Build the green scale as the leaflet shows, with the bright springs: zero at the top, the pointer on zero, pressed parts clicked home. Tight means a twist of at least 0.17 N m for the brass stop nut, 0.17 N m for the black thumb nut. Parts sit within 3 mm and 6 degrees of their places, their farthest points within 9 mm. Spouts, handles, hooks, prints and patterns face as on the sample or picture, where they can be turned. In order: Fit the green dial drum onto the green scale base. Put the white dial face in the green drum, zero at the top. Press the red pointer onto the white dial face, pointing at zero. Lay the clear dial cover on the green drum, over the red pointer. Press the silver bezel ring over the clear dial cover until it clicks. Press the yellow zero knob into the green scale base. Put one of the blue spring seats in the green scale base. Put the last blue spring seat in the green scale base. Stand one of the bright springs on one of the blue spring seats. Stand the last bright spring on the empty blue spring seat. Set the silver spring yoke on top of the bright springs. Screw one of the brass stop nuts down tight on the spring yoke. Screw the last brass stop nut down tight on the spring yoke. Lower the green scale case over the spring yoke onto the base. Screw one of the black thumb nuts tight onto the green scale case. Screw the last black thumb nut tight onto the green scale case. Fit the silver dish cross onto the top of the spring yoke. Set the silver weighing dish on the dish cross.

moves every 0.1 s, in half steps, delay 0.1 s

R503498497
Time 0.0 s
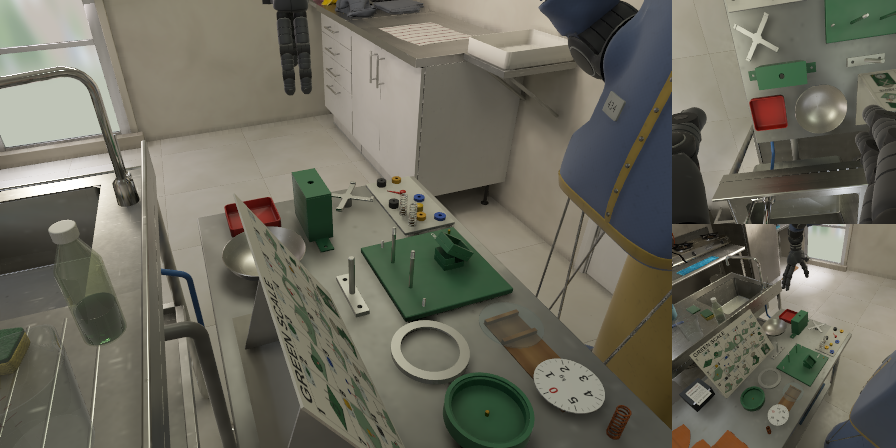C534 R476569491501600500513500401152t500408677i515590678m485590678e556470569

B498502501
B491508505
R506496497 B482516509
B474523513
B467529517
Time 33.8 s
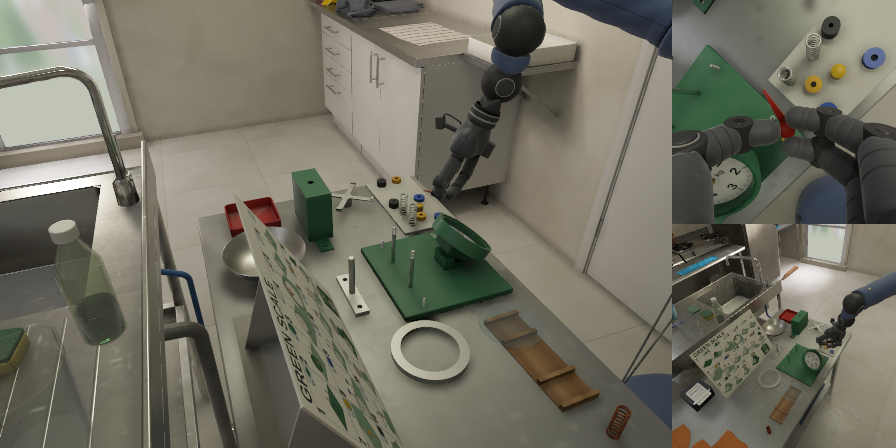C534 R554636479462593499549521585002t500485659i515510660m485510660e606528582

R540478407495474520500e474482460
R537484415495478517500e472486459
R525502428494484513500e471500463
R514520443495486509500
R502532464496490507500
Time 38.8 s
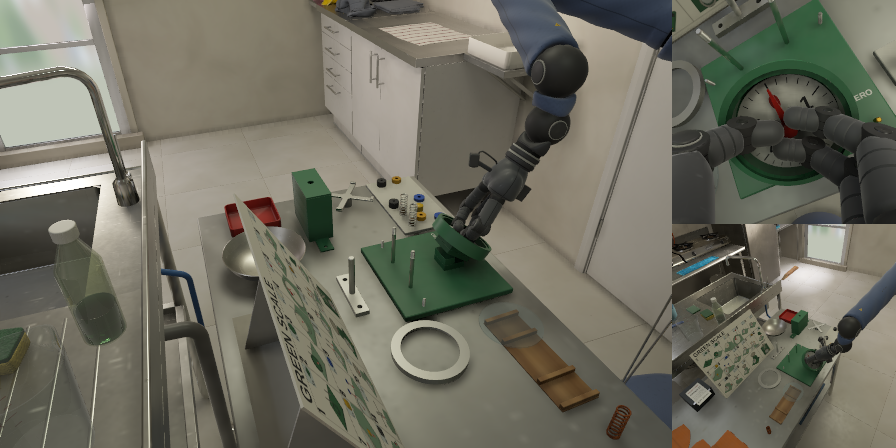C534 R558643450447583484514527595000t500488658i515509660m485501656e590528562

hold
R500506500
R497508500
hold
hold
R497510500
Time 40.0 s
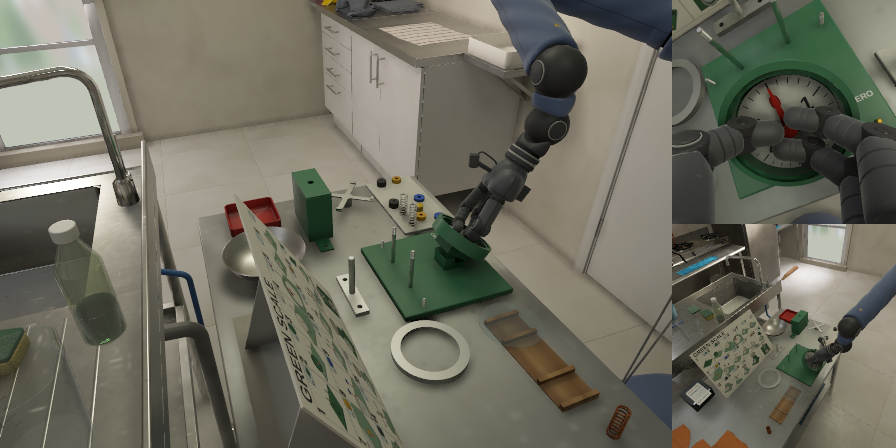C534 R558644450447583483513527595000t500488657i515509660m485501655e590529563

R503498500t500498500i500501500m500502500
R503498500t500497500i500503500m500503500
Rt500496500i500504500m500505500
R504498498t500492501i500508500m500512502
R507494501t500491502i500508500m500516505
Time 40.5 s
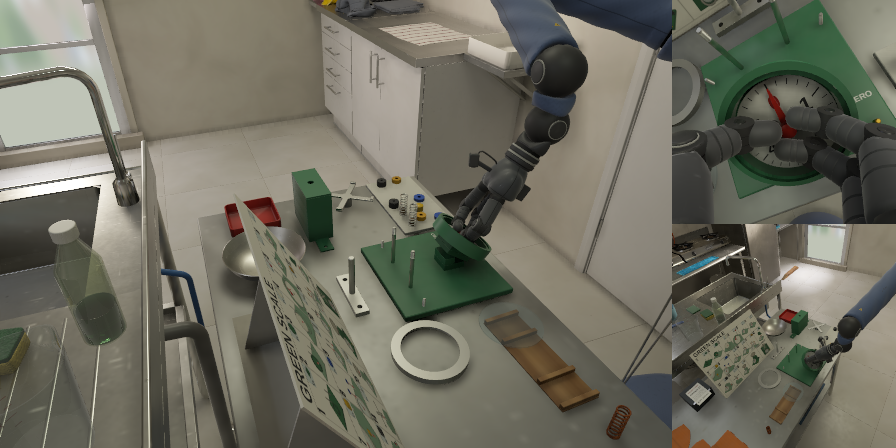C534 R558643450447583484513527595002t500485657i515513660m485505655e590528562

R510488504t500492501m500517505
R512484505t500494501m500509504
R510486504i500501500m500502501
R507490501t500503500i500499500
Rm500498500
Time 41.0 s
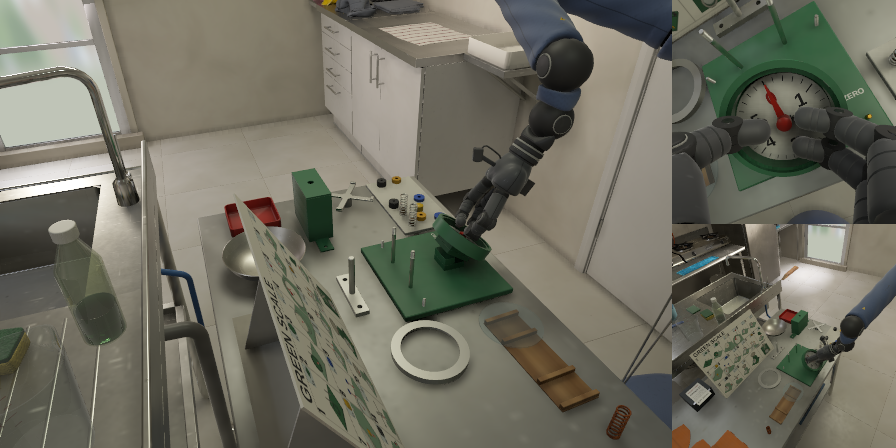C534 R560641451447583484513527595020t500476659i515519660m485519660e591527563

Rt500504500
Rt500502500
R504496498t500496500i500505500m500505500
R507492498t500487500i500514500m500514500
R510488501t500482505i500521508m500522508
R513482501501502499500t500480513i500525518m500525518
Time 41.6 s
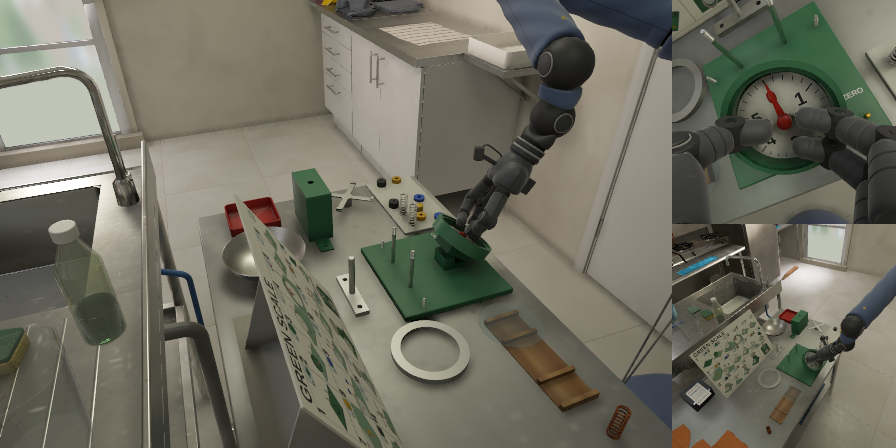C534 R561640451447583484513527595030t500473659i515525660m485525660e592526564

R517476499501506496500t500475517i500522515m500522515e505476494
R519472493503508494500t500474512i500522508m500522508
R521472486503508494500t500471506i500524503m500524503
R519480479504508493500i500521502m500521502
R516486474502508491500m500513501
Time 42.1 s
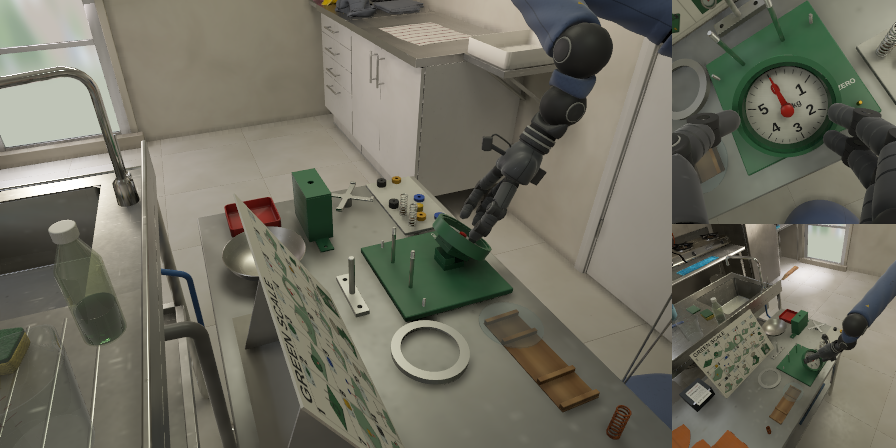C534 R564635450449585488519525595096t500439677i515558677m485558677e592519558

R511494472502508491500i500505500
R510498471501510493500
R507498468501510493500
R507500466502510491500e483484450
R508500461502512489500e483484444
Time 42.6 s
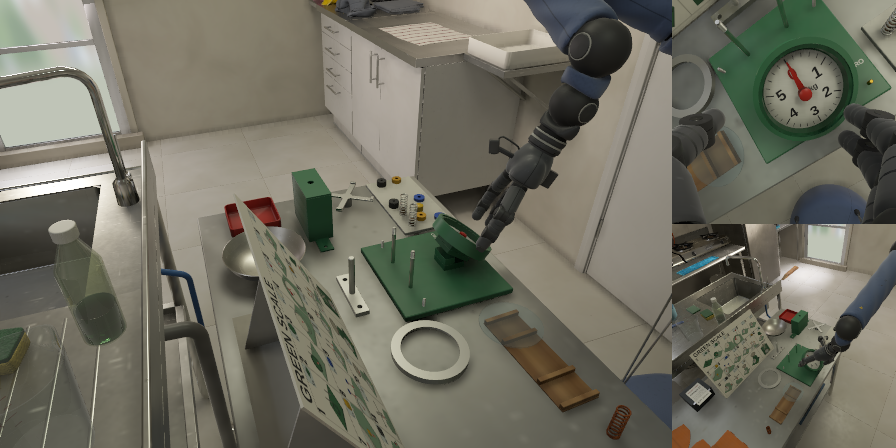C534 R567634442456589494530521593120t500428677i515571678m485571678e586511541

R506500460502514489500e483490447
R506502460501514487500e485496454
R507502463501514487500
R507500463499514489500
R507502463499512489500
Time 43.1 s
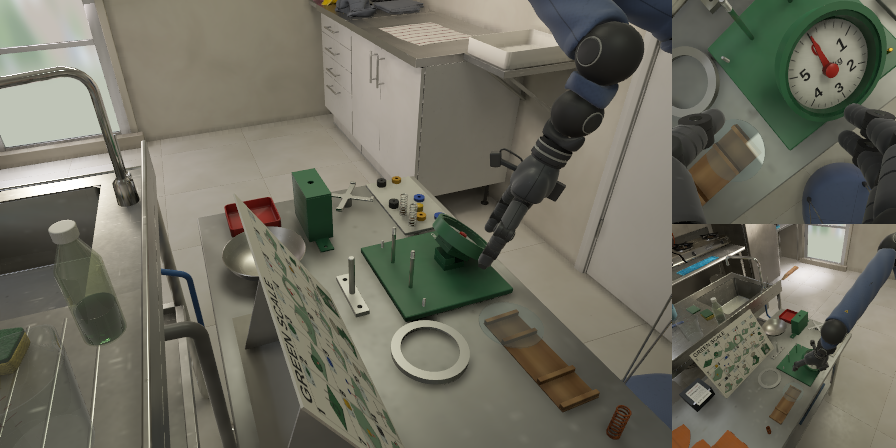C534 R569635432466594500544516588121t500427677i515571678m485571678e582508526

R507502463499512489500
R505500464499514489500
R507500463499514489500
R507502463499514489500
R507502463498514487500e490508472
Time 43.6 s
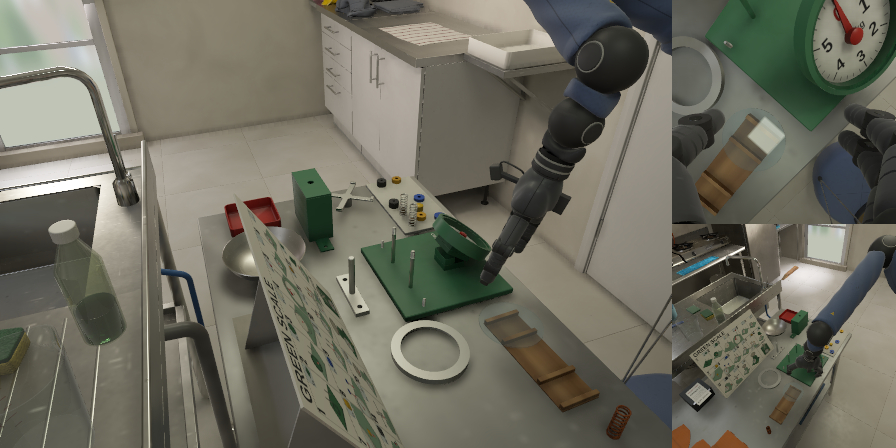C534 R570636423476597503556511582121t500427677i515571678m485571678e579509518

R507502463497512489500
R507502463498512490500
R507506466498512490500
R505510467497512489500
R504514469495510490500
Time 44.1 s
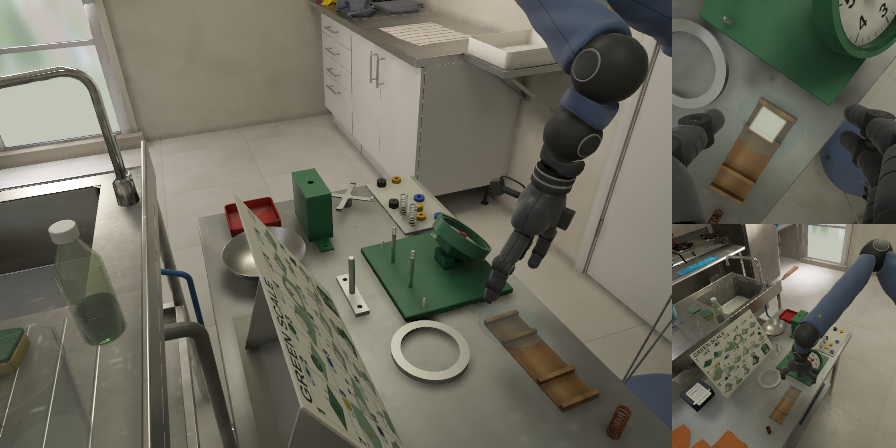C534 R571637413486599504566506575121t500427677i515571678m485571678e576511509

R507518471497510492500
R507524474497512492500
R505530480497512492500
R502534486497510492500
R502532491497508492500e490530499
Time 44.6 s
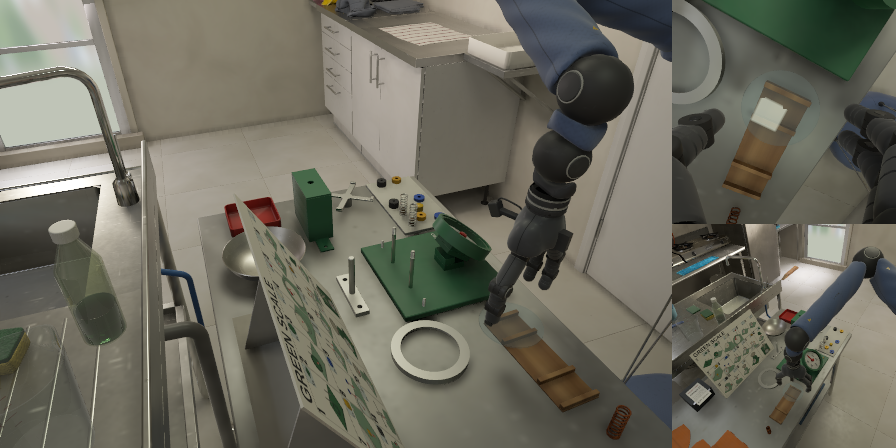C534 R572644406496600502574502567121t500427677i515571678m485571678e573518505

R501526493497506494500
R503520497499504499500
R504514498
hold
hold
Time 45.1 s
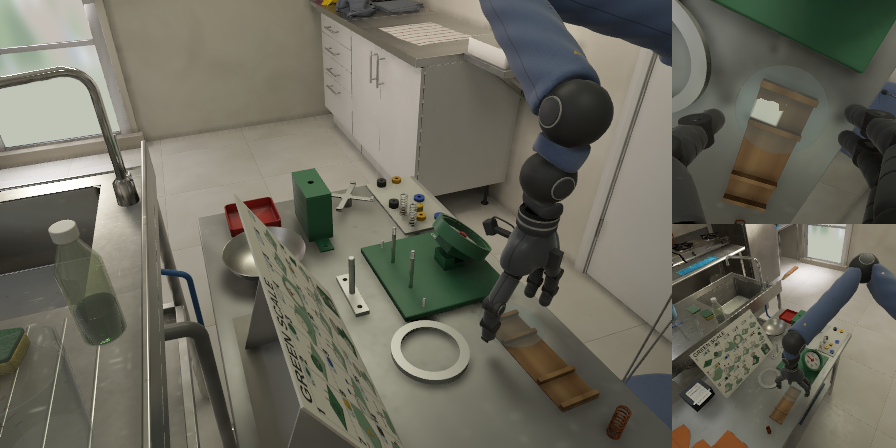C534 R573652405500600501578499563121t500427677i515571678m485571678e571523504

hold
R500512500499500499500
R499524499499502499500
R500526500
R501520499
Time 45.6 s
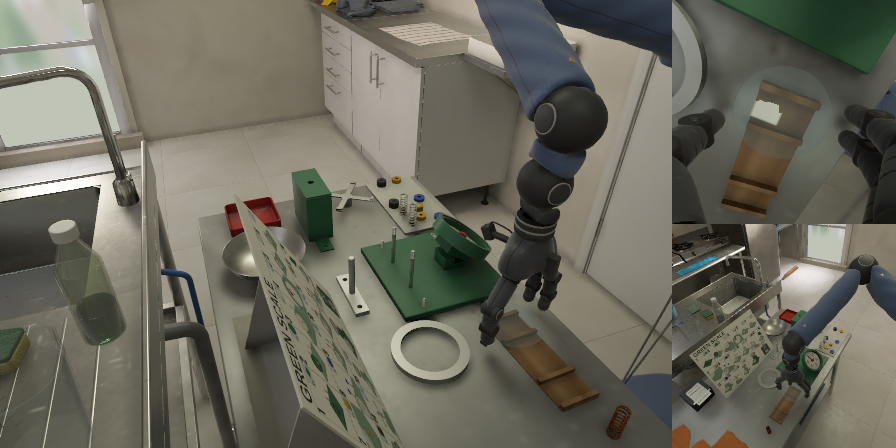C534 R572655405501600500578499562121t500427677i515571678m485571678e570527505

R501510499
hold
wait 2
Rt500505500i500496500m500496500
Rt500506500i500495500m500495500
Ri500495500
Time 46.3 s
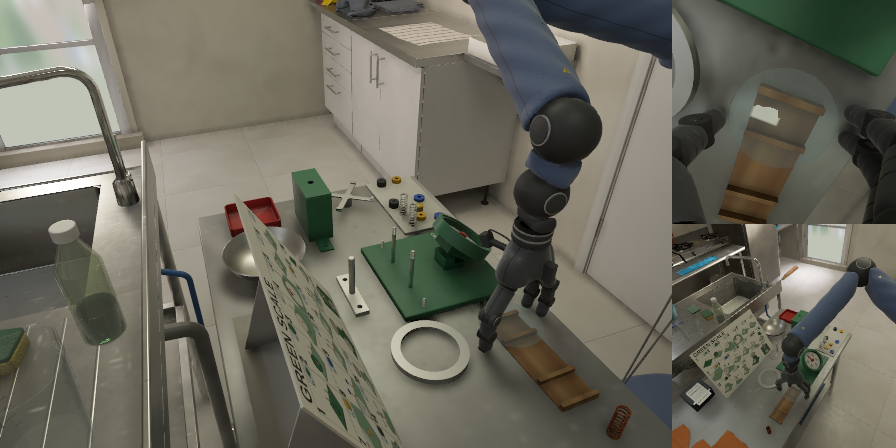C534 R572658405501600500578499562118t500429677i515570678m485570678e569528504

Ri500495500m500495500
Ri500494500m500495500
Rt500502500m500494500
Rt500503500i500494500m500494500
Rt500503500i500494500m500494500
Rt500499500i500494500m500499500
Rt500501501i500498501m500498501
Rt500506501i500496501m500495501
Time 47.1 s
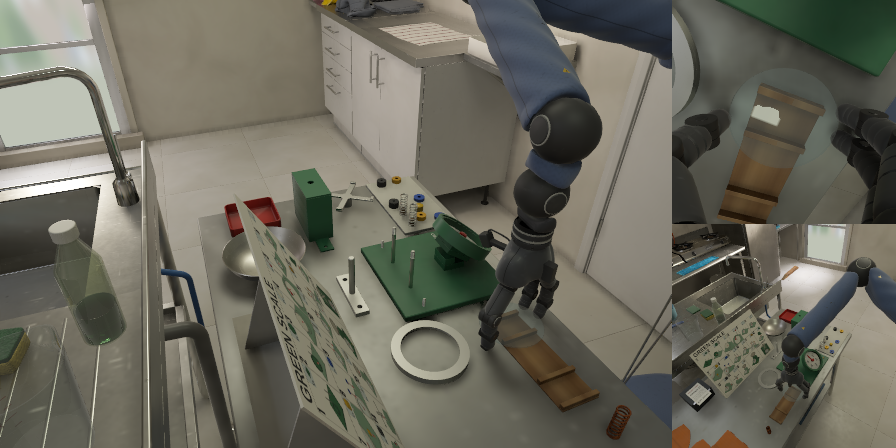C534 R572657405501600500578499562106t500433677i515561677m485562678e569528504

Rt500511501i500493501m500492501
R503496500t500511500i500492500m500491500
R503482500499500501500t500511500i500491500m500490500
R503462500496502504500t500511500i500491500
R502434510493508510500e518462540
R501414523489512515500e527452559
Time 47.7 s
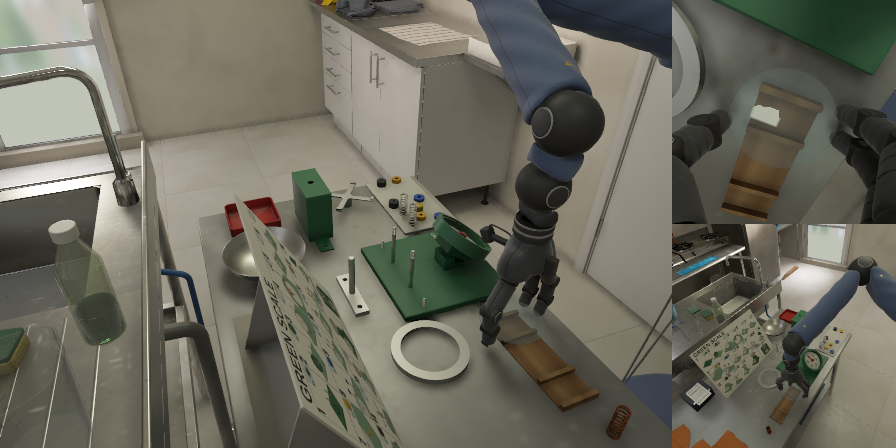C534 R572654405500600499579501562103t500435677i515561678m485561678e570526506

R499412543487514518500
R495426563487516521500
R490446580487516521500
R488462591487518523500e542500624
R488478597489518525500e545510621
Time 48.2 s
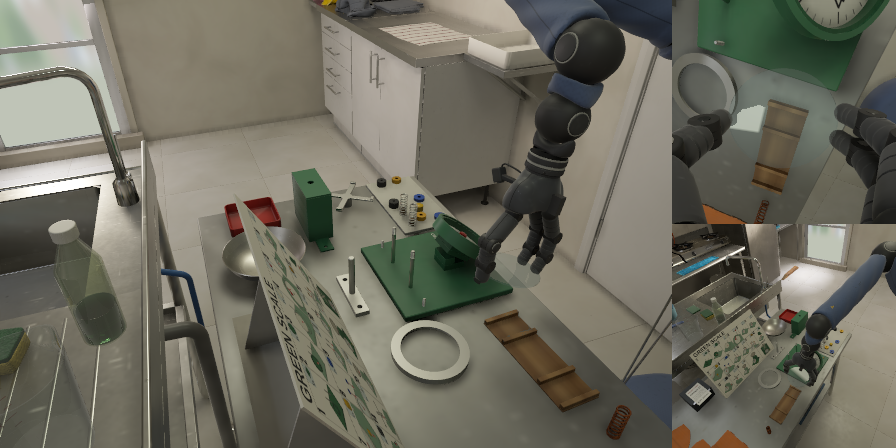C534 R570634419481598489584522549103t500435677i515561678m485561678e579516531

R490486598489518525500e546522619
R488490594490516523500e547530612
R488492588493514520500e546534601
R490500571497512516500e537534582
R490508547498508511500e524532554
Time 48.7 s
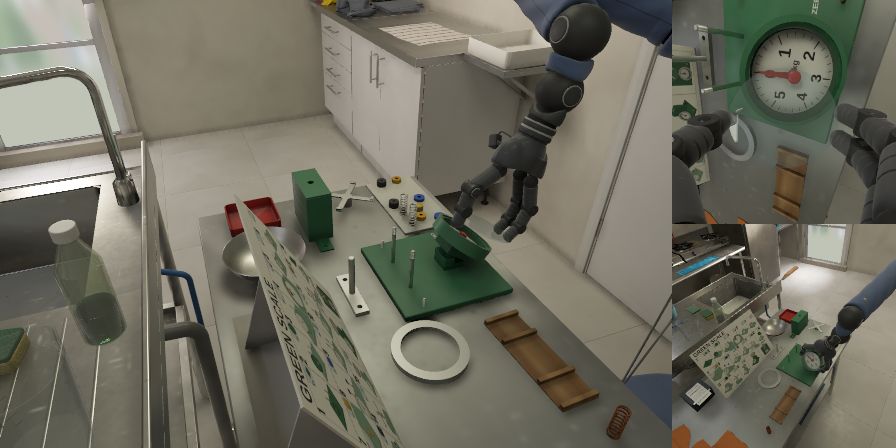C534 R565630445458589483583545532103t500435677i515561678m485561678e592522562

R490520523499506507500e509530529
R493526507499504504500e499526513
R497516500
R500502500
hold
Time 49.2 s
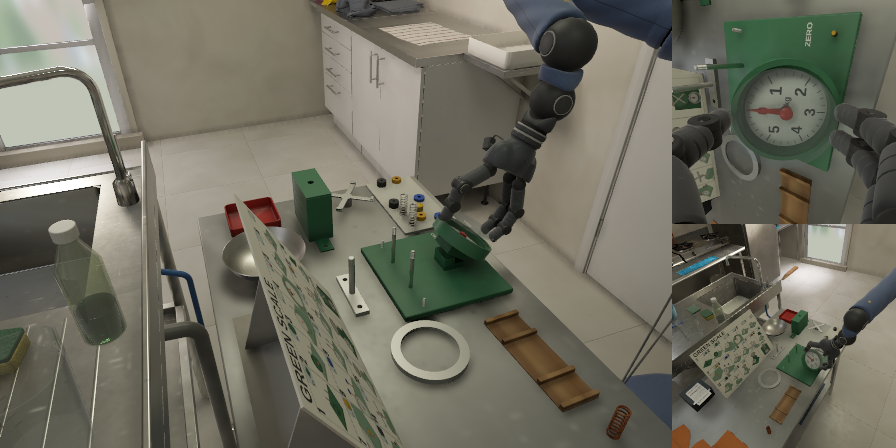C534 R562635452452586483582551527103t500435677i515561678m485561678e595527568

hold
R498504496501500501500
R497510494503502503500
R498508496
hold
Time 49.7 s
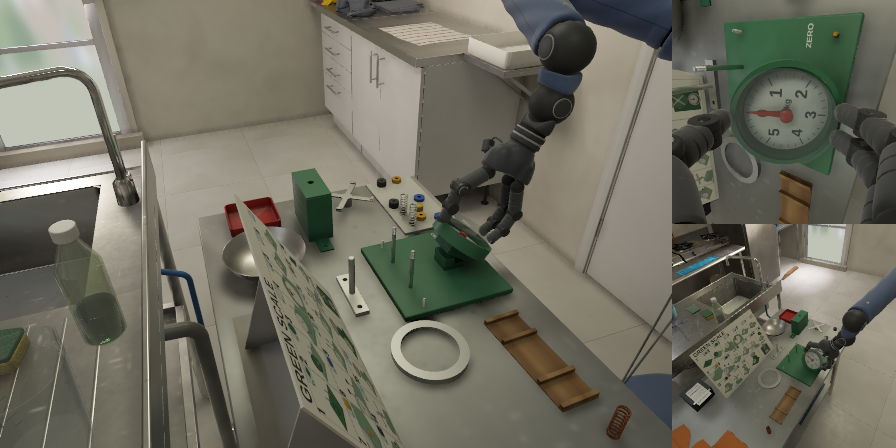C534 R561636452451586484581551527103t500435677i515560678m485560678e593527566

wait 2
Rt500509500i500494500m500494500
Rt500503500i500498500m500498500
Rt500499500i500501500m500501500
Rt500498500i500502500m500502500
Rt500497500i500504500m500504500
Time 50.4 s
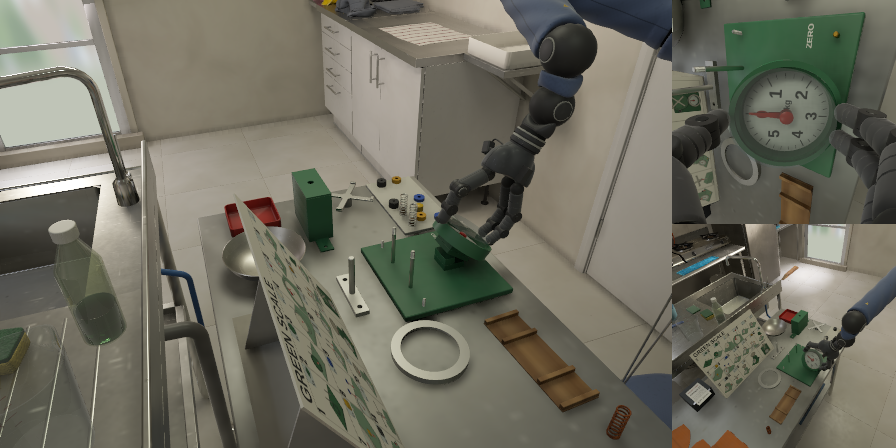C534 R561637452451586485581551527106t500432676i515561678m485561678e593527566

Rt500497500i500504500m500504500
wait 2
Rt500502500i500502500m500501500
Rt500503500i500501500
hold
R501490499
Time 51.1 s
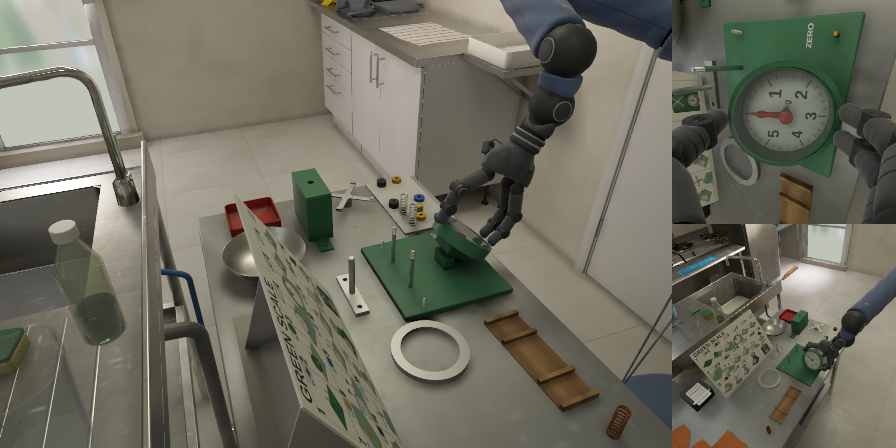C534 R561637452451586485581551527111t500431676i515565678m485565678e593527566

R503482497
R508476500
R511476502
R509484502
hold
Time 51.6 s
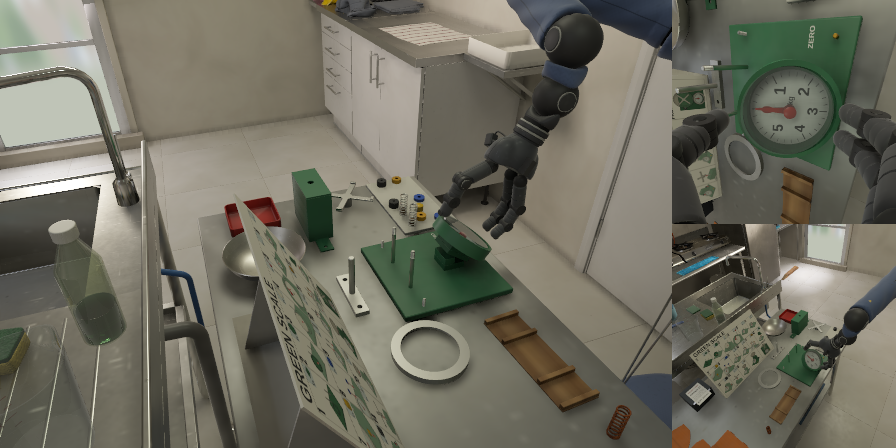C534 R562632452451586485581551527110t500432676i515565678m485565678e594525567

hold
Rt500501500
hold
R510502501
R520514505499498504500
